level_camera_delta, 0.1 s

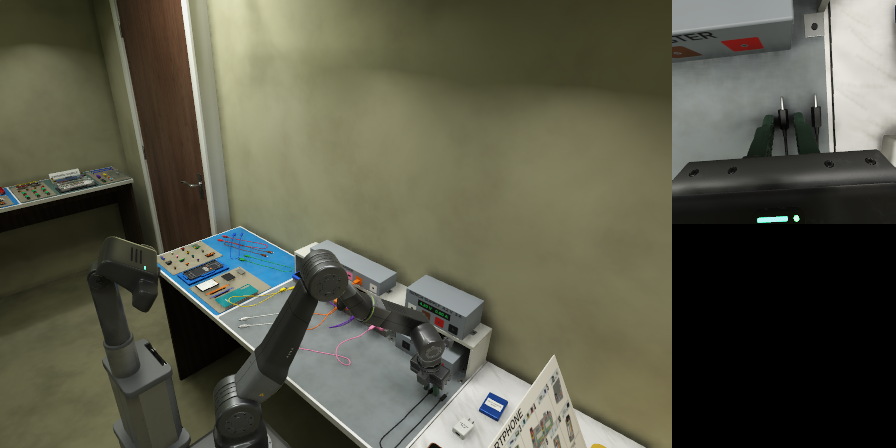R 303 998 935, 19 97 18, 70 0 -71, 24. Base. Camera 1013, 0 43 90, 100 -1 0

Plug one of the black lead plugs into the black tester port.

R500499501501500501476 B500500500
